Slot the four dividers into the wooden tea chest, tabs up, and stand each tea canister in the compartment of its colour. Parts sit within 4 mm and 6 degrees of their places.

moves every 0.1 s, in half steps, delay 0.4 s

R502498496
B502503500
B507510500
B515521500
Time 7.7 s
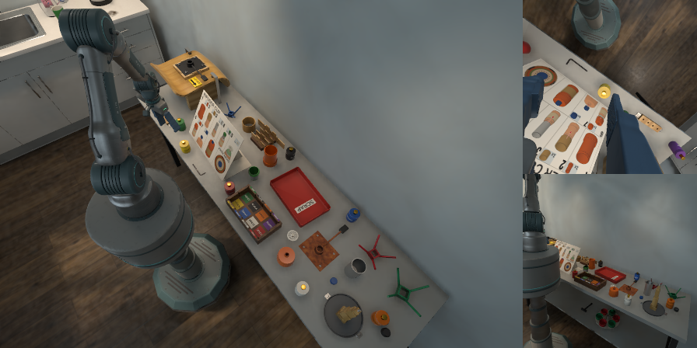C558 R388747474500600499416501555090e391601424

B523532500
R496500505 B529541500
B533547500
B536551500
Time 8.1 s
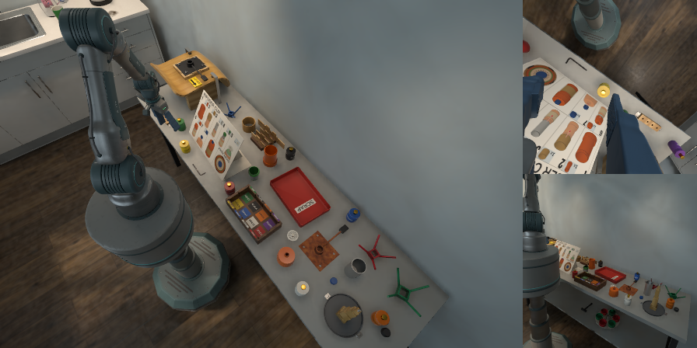C558 R387746476500600499416500555090e390601426

B538553500
B538553500
B536551500
B533546500
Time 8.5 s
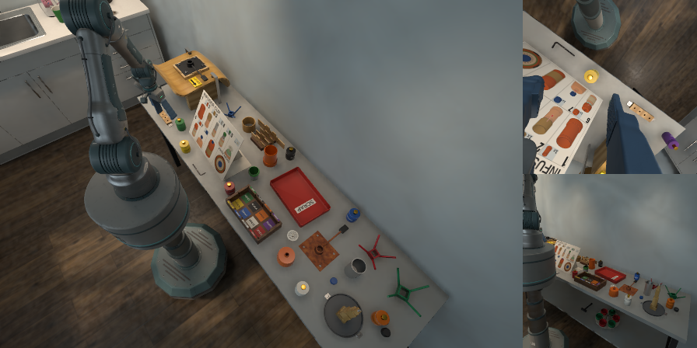C558 R379747497500600499416501555090e383601444

B528539501
B521530501
B514520500
hold
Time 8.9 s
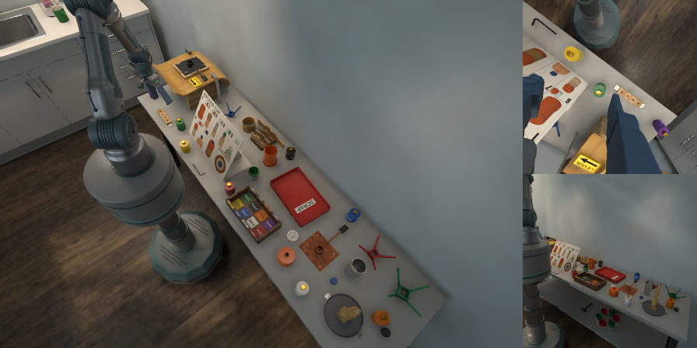C558 R370747522500600499416501555090e374601469

hold
hold
hold
hold
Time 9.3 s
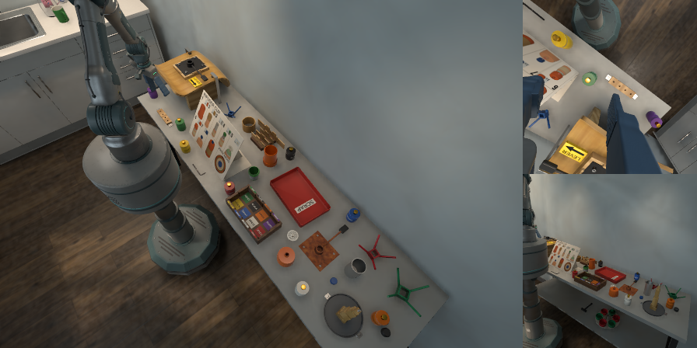C558 R364747535500600499416501555090e368601484

hold
hold
hold
R523492493500498500460
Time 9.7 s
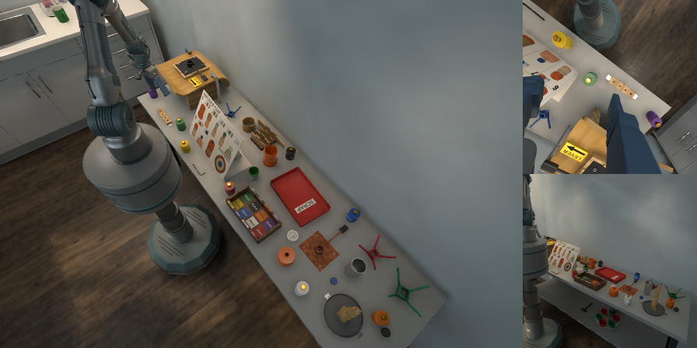C558 R365747534500600499416501555090e368601484

R548488491500496500460
R578484488500492500460
R600480484500490500460
R609478484500486500460
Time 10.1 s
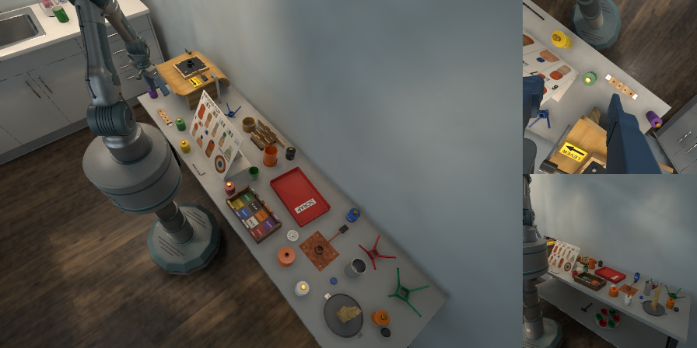C558 R365747534500600499416501554090e368601484

R610480482501484498465
R610482482501480498500
R611482483499480497500
R613484484499478497500
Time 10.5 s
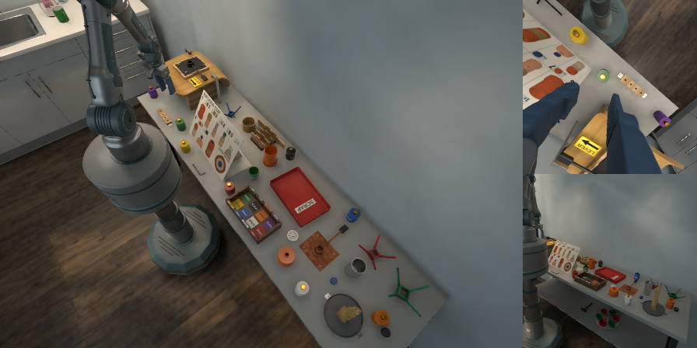C558 R382744532499600499413500549043e376599482

R612486481499478497500
R612490481501478498500
R610492481501478498500
R610498481499478497500
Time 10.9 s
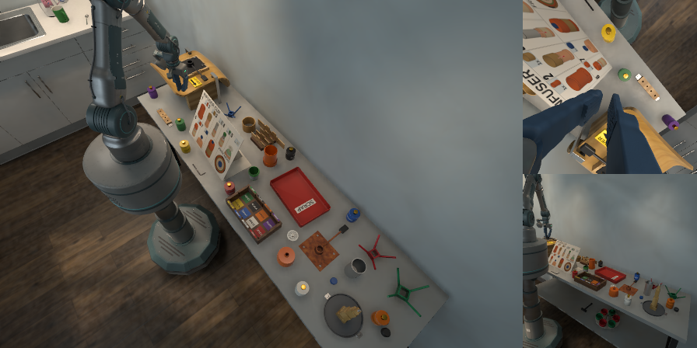C558 R405740529500600499407500537014e388598478

R610502481499478497500
R610508481499478497500
R609512480501478498500
R608520477501478498500
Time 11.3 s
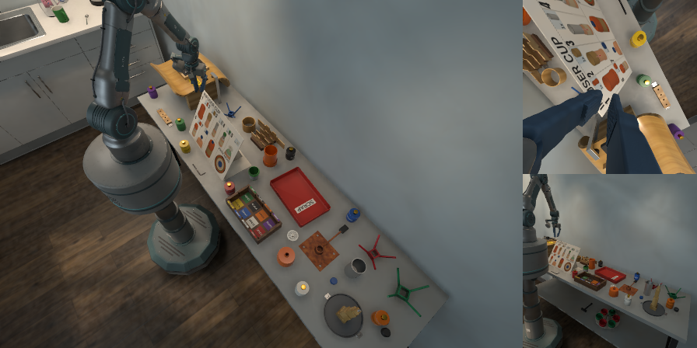C558 R428739526500600500402500521014e399599475

R606524476499478497500
R603530477499478497500
R600534478499478497500
R599540476501478498500
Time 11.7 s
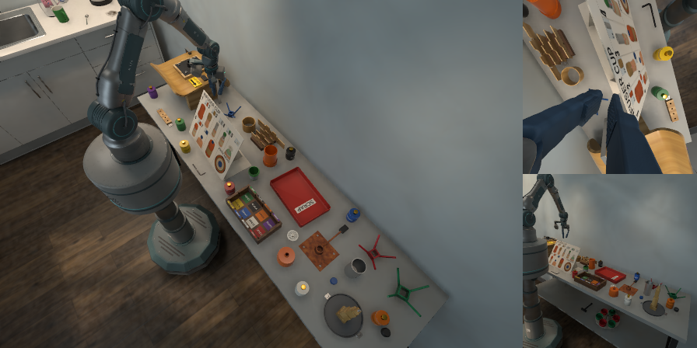C558 R451741522500600500400500505014e412603473

R597544477501478498500
R595548476501478498500
R592550477499478497500
R590554478499478497500
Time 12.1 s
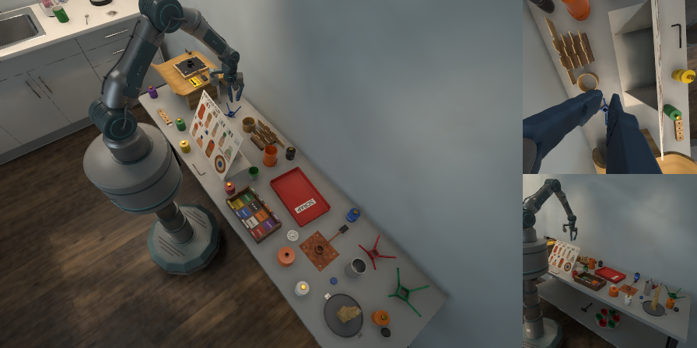C558 R473748517500600499401500489014e425612473

R589556479501478498500
R587558479501476498500
R585560478501476498500
R584564480501476498500
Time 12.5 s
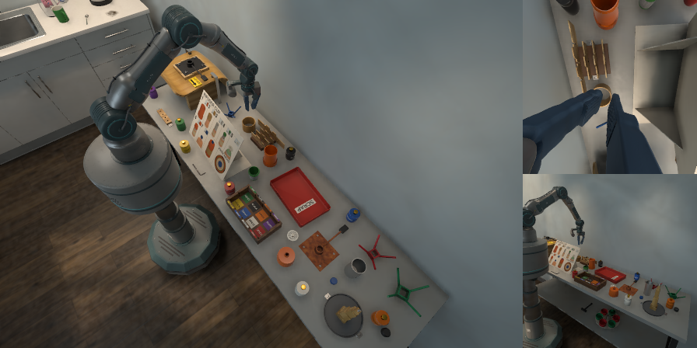C558 R493759512499600499404499473014e439624472

R582566481501476498500
R575570482499476497500
R564570486500478496500
R543562493502484496500
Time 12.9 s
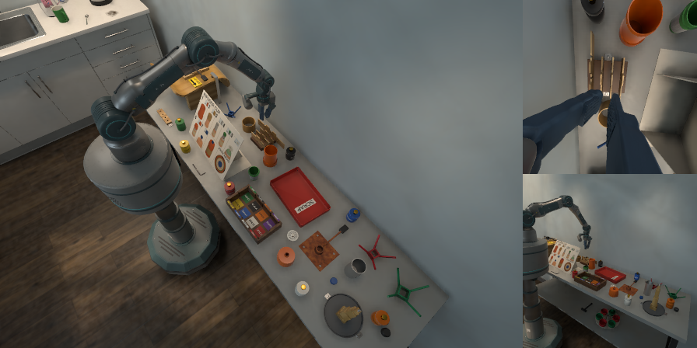C558 R512772508499600500410499457014e451641470

R521544497501490498500
R505522498
R500506500501498498500
R497496501
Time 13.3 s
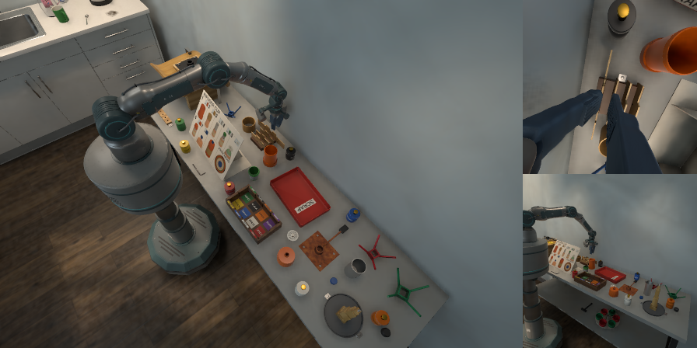C558 R528787504499600499418499442014e460662468

hold
R495500502
R490516507
R487532514499500497500
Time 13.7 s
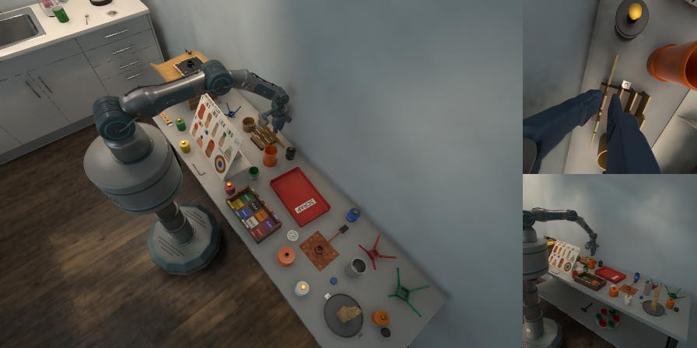C558 R530792504499600500420500440014e461671467

R487548514
R491556509
R495548502
R499532502
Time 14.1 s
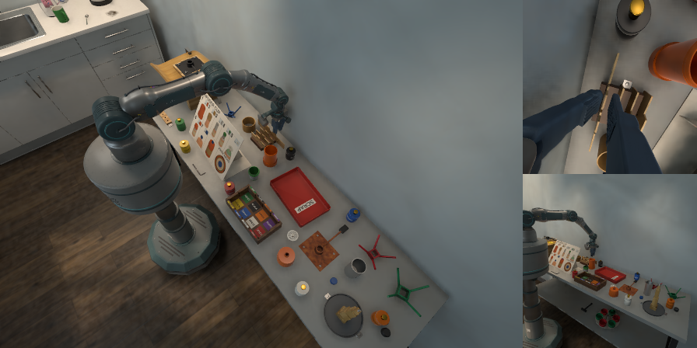C558 R529794505500600500420500440014e461672468

R499512502
hold
R496496498
R496498498500498500486
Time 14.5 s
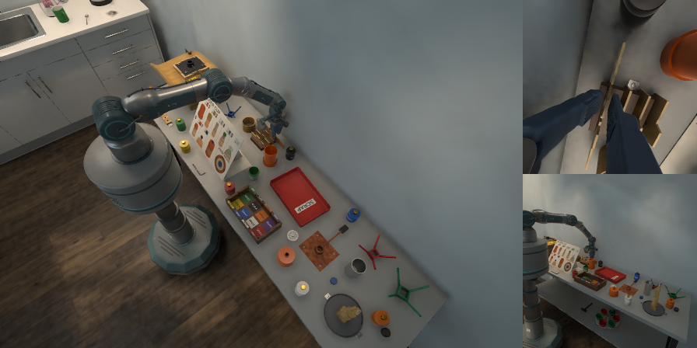C558 R528805507500600499420500440014e461682469

hold
R496496498
hold
hold
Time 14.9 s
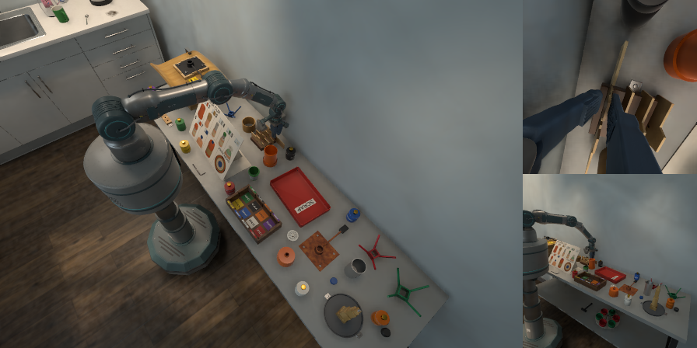C558 R528806507501600500420500440014e461685469

hold
hold
hold
hold
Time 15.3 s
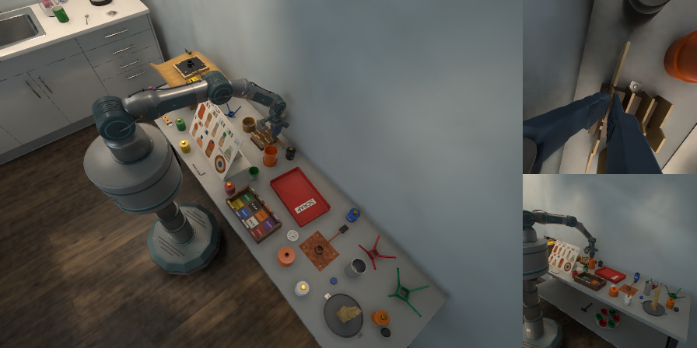C558 R528806507501600500421500439003e461685469

hold
R494494499
R492492498
hold
R495494497
hold
R495494497500502500500
R495482497
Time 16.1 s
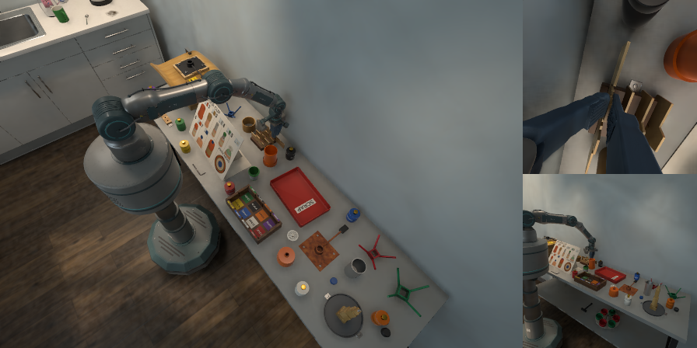C558 R528806507501600500421501439003e460684470

R495460497
R497432488499502502500
R498410475501508503500
R505404456504512502500
R508410435504516502500
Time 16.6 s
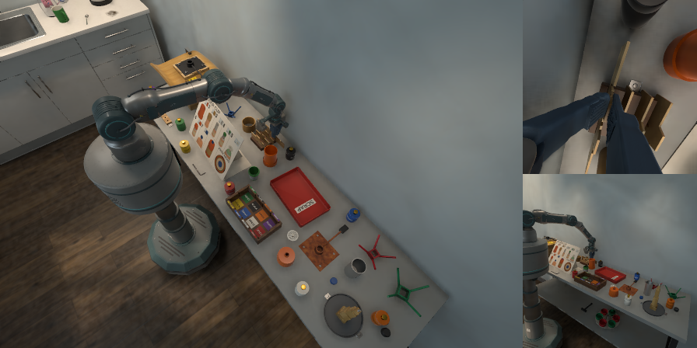C558 R528805507501600500420501439003e461682470

R513420420503518503500
R519430412503516503500
R522444404501514503500
R522454400501512503500
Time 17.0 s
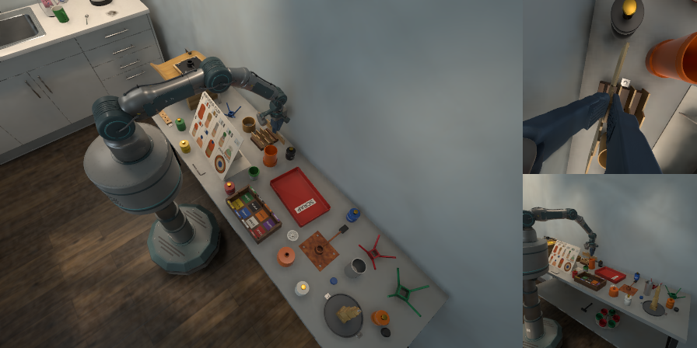C558 R528789502501600501418501443003e461665466

R518466394502508501500
R511474391502506501500
R503484389500504500500
R495490387
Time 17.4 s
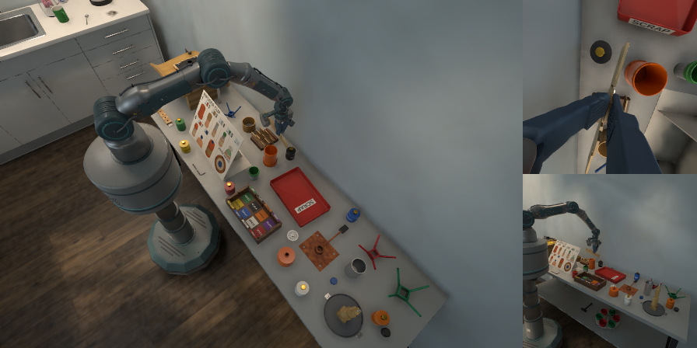C558 R533775484499600503412501453003e463651455

R488498389
R481502388500500500500
R474504389
R467506390500498500500
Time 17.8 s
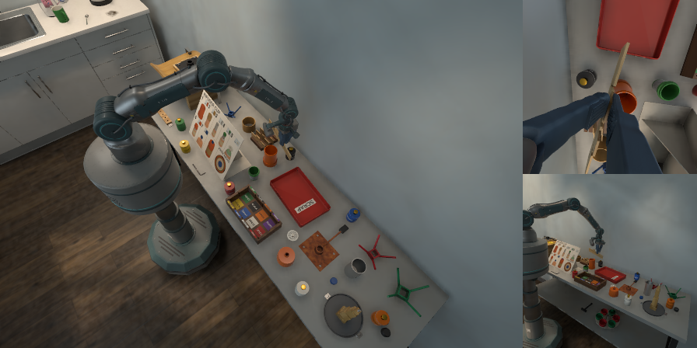C558 R536770462499600505409501458003e464644442

R464508393499496502500
R458512395499496502500
R458514397498494499500
R453512397498492499500
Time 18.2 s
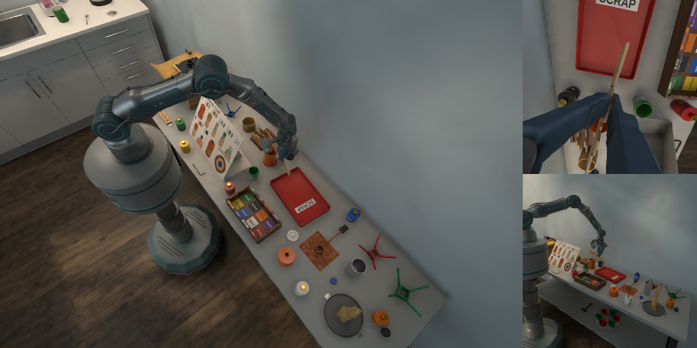C558 R533771439499600506409501458003e465640428

R450512398497492501500
R448516399497490501500
R446520402498488499500
R443520403498488499500
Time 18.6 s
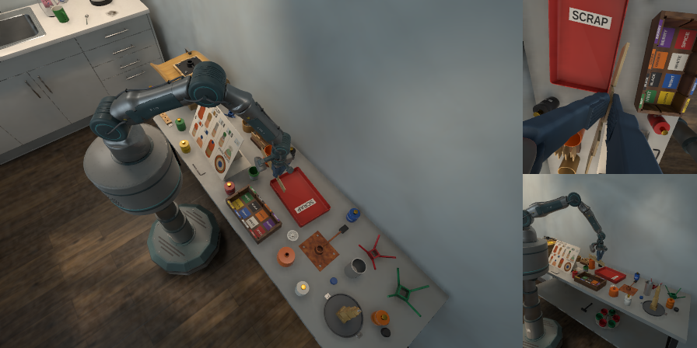C558 R525774417498600506411501455003e463637416

R444526406497488501500
R448532412497486501500
R459538432498488499500
R473536459498492499500
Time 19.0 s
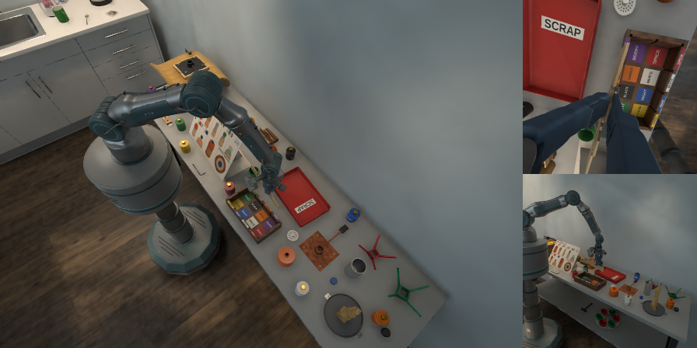C558 R515777396498600505414501448003e461635403

R484526482
hold
R498498499
hold
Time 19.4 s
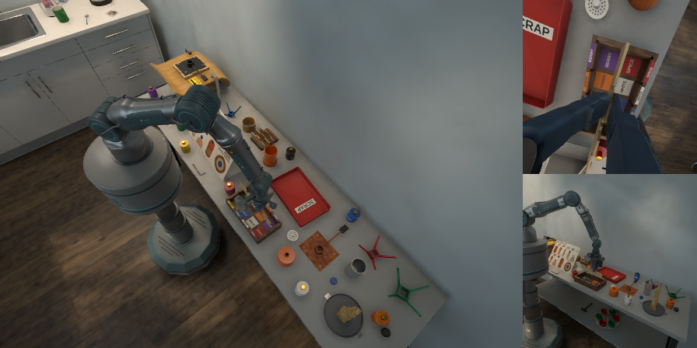C558 R505784378498600504420501441003e459638391

hold
R499500502498500499500
R501506507496500500500
R502512510493498501500
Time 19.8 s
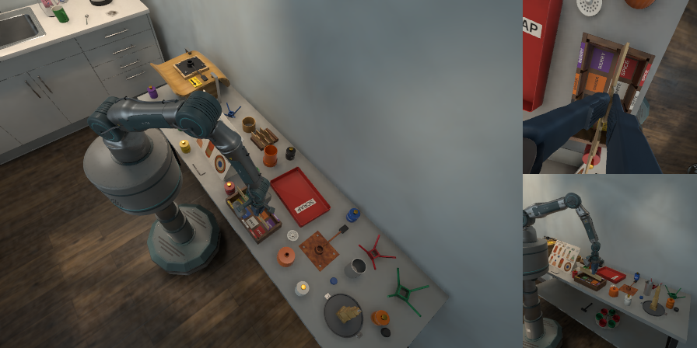C558 R503788376498600503421500439003e460640389

R499516506
R497522501
R496526498
R497522497502500501500
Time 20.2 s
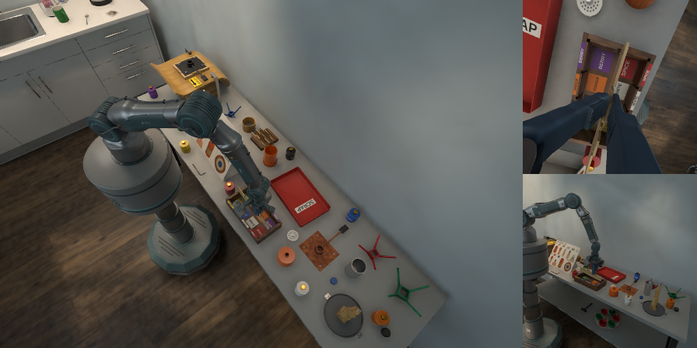C558 R503789377498600501421499439003e460641390

R500510496
R500502496497502497500
R498504499491500491500
R497514501491500491500
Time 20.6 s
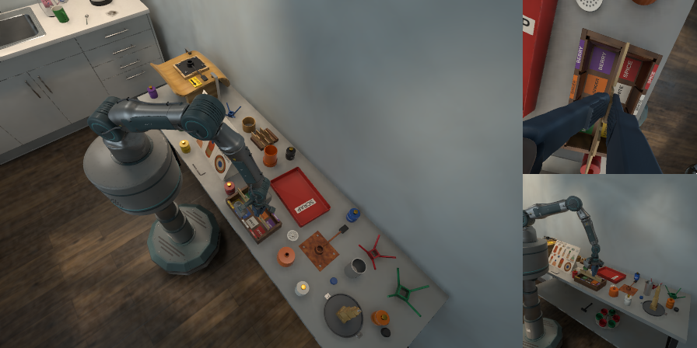C558 R504795377497600500421498439003e462645391

R497526503
R496538500
R496542500
R496532500
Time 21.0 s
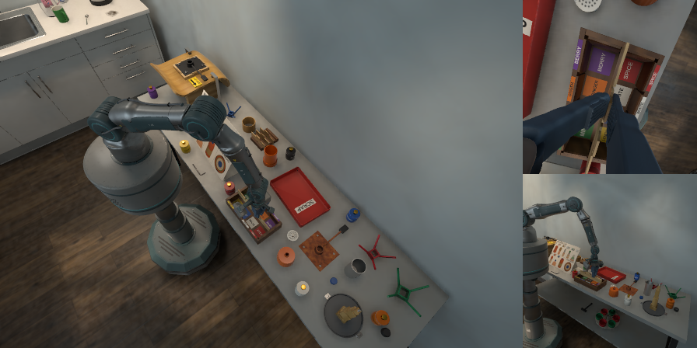C558 R504797377500600497421498439003e463646391

R497514501
hold
hold
R496498500500500500510
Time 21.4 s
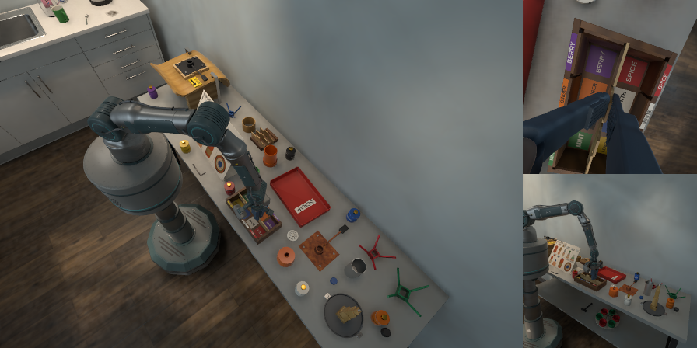C558 R504805377501600496421498439003e465652391

R496498500500500500508
hold
R498498499
hold
hold
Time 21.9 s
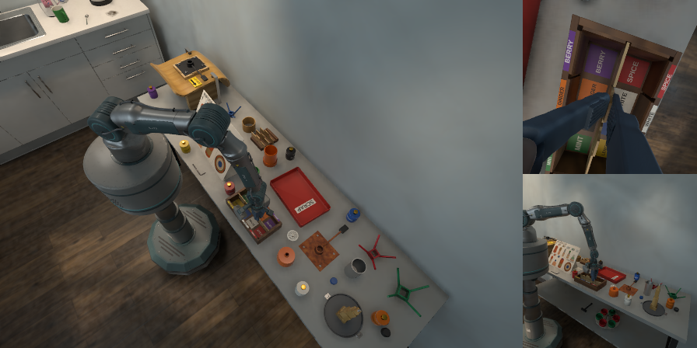C558 R504806377501600496421498439003e465654391

hold
hold
hold
hold
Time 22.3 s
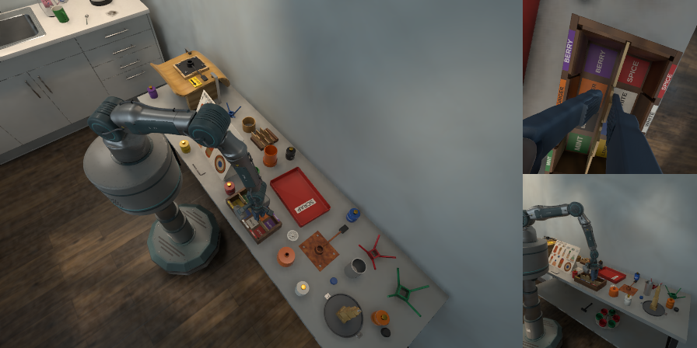C558 R504806377501600496421498439014e465654391

R500498500
hold
R497498501
hold
R497492501
R496472498
R497448501
R501432516
R511428538502500501500
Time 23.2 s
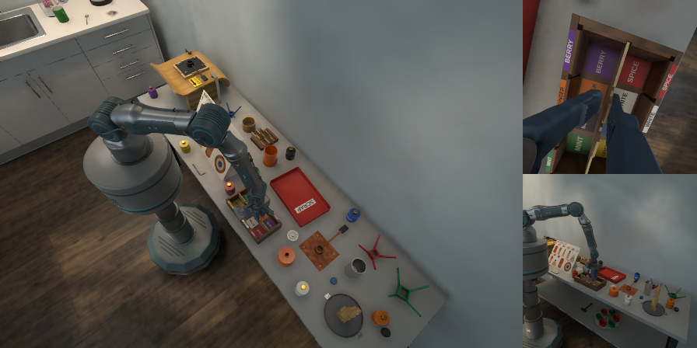C558 R504806377501600496421498439014e466654391

R526438567504498502500
R534454588503498503500
R537468601503498503500
R538472604505498503500
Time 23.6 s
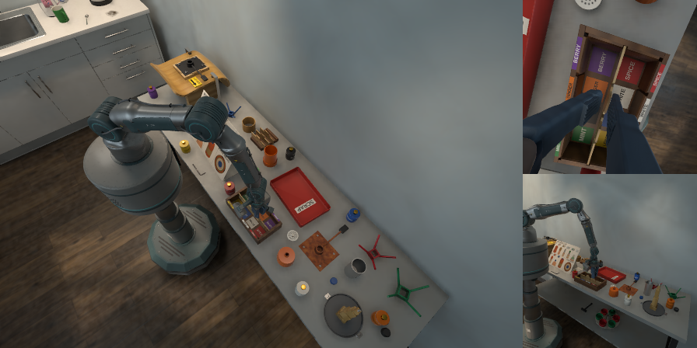C558 R504797378501600496421498439014e464647393

R538476604
R535478605
R533480606504500502500
R532480607
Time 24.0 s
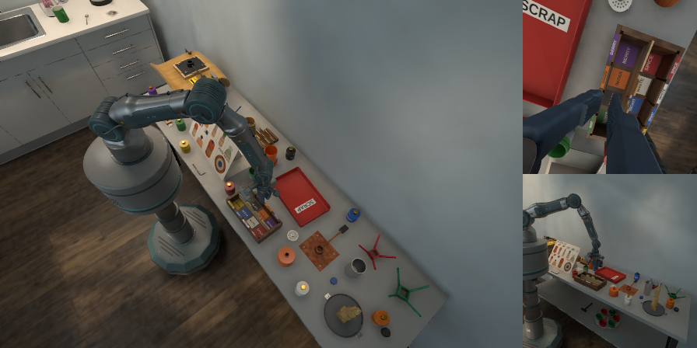C558 R511787395499600497421498438014e464640405

R530484606504498500500
R526484607
R520486609
R518486610
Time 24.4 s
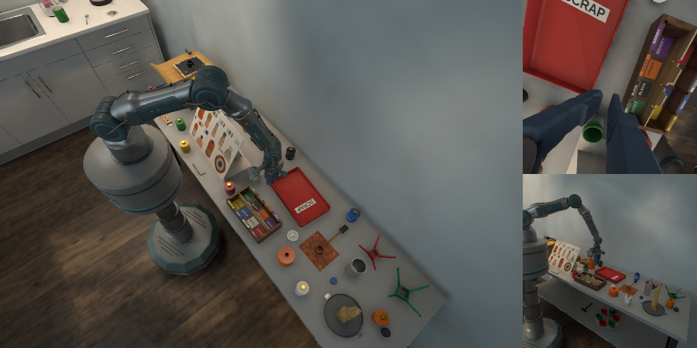C558 R519783417498600499422498438014e465640418

R514490612503500499500
R508490612
R499494612
R493496611
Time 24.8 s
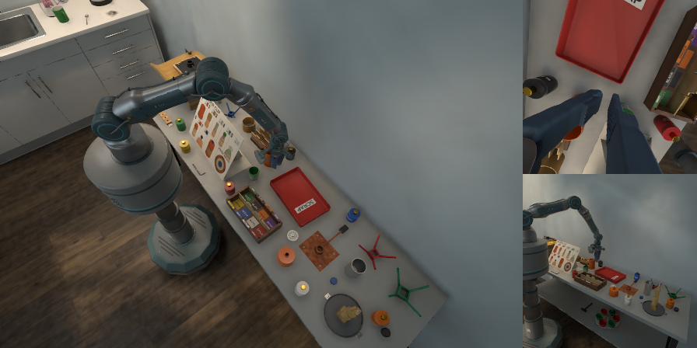C558 R525780439498600500422498437014e465643432

R484498611503502499500
R476502610
R468506607
R465510605501500498500
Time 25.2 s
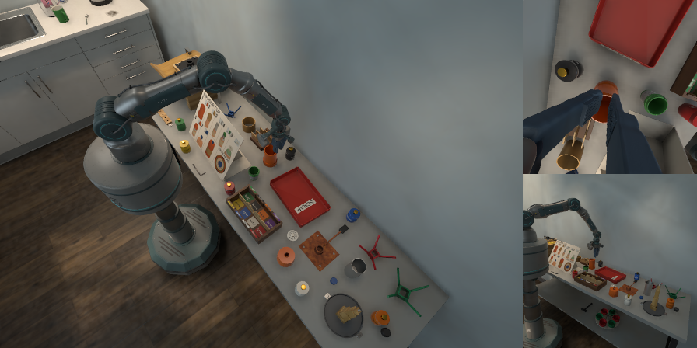C558 R527779463498600501422499437014e464646445

R459516602499502497500
R454522600499502497500
R455530592499502497500
R459538578
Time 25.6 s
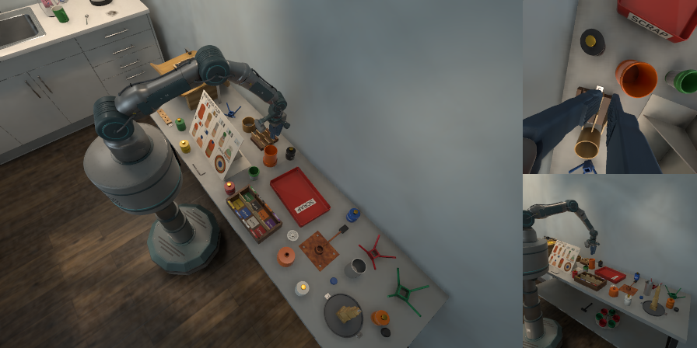C558 R524780486498600501422499438014e461650458

R471542553
R483534527501500498500
R492518507
hold
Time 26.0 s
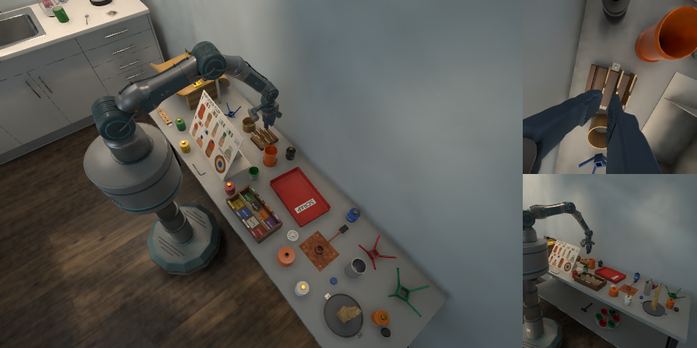C558 R515785507500600500421500439014e456655471

hold
hold
R498520499
R498542499
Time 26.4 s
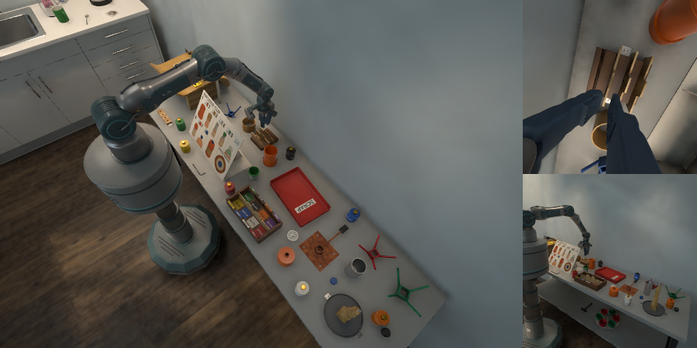C558 R511793515500600499421500439014e454661476

R496560498
R498560499
R497552501
R501536503
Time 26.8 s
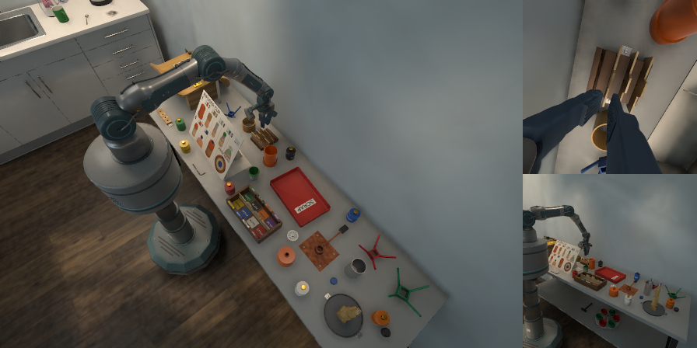C558 R512794515501600500421500439014e455663476

R499518502
hold
hold
R498494499500500500486
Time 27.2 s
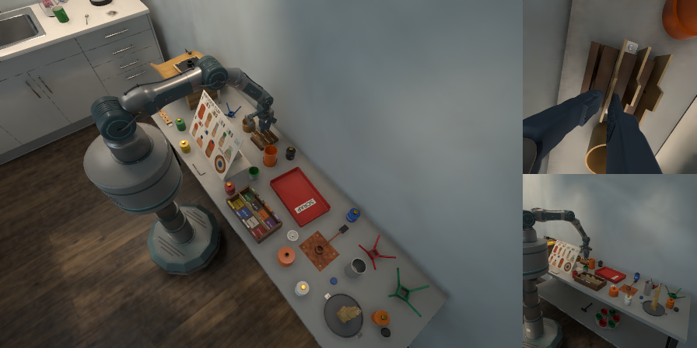C558 R512807515500600499421500439014e456674477

R498496499
hold
hold
hold
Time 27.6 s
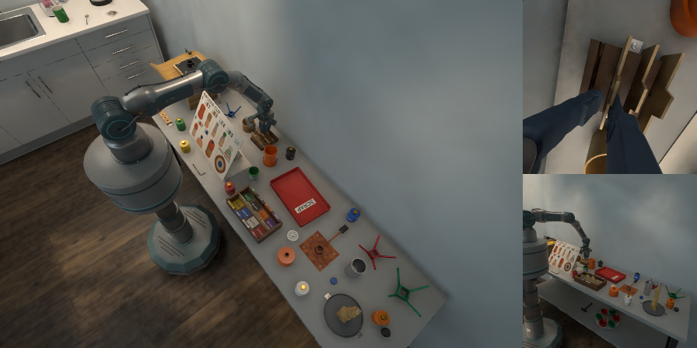C558 R512810515500600500421500439014e456677477

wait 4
R495498497
hold
hold
R495476497500500500500
R495450496500502500500
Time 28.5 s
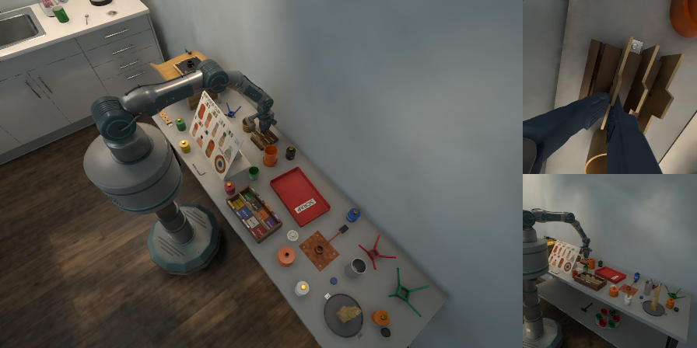C558 R512810515500600500421500439003e456677477

R499418493500506500500
R504402486498514499500
R512394475498522499500
R517398459496528500500
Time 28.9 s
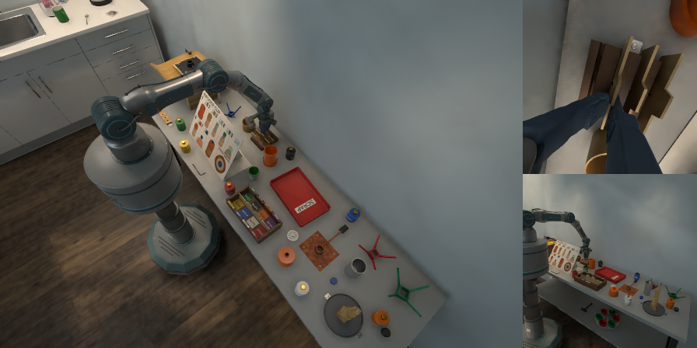C558 R512809515501600500421500439003e456676477

R521410446496534500500
R520424437494536499500
R520436423495536497500
R520446414495536497500
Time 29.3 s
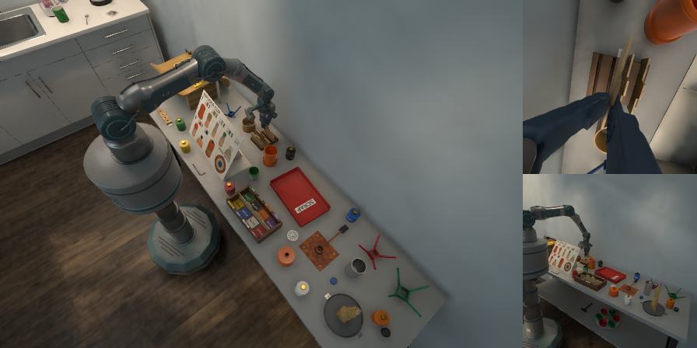C558 R513790512502600499415501447003e455659475

R518456405496538500500
R516466399496536500500
R512476393496536500500
R509482390496536500500
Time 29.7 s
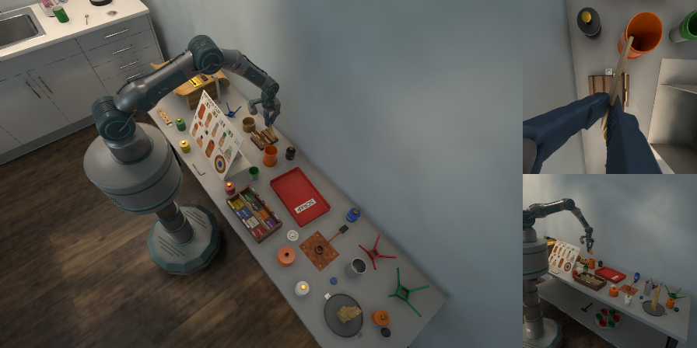C558 R518774499502600496405500470003e455645467

R506488388496534500500
R502494386497532501500
R496500386498532499500
R490506388498534499500
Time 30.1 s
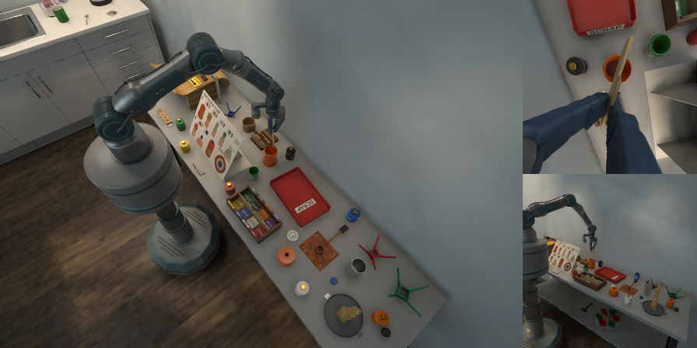C558 R522767479501600493400500496003e457638456

R482510390497534501500
R477516392497534501500
R469520395497532501500
R459524399498532499500
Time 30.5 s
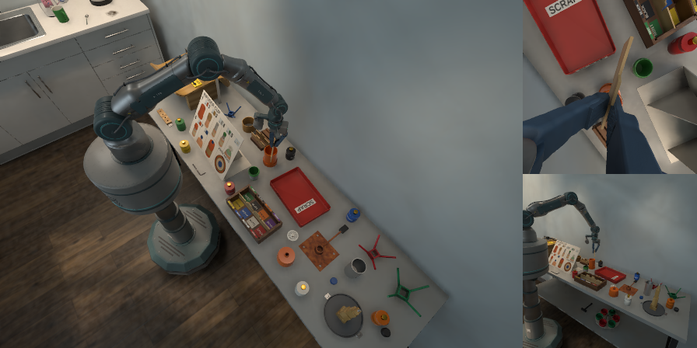C558 R523767455498600492402500520003e459634443

R450530404498532499500
R443534410500532500500
R434540419500532500500
R431544426500534500500
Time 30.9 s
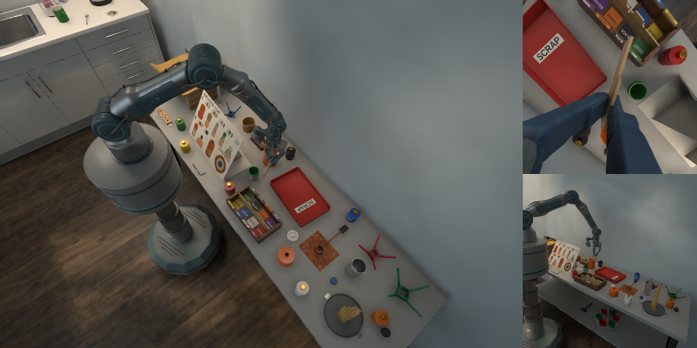C558 R519770432496600491410500544003e461632431

R428552436500532500500
R434556447500528500500
R452552467498522499500
R473540483498514499500
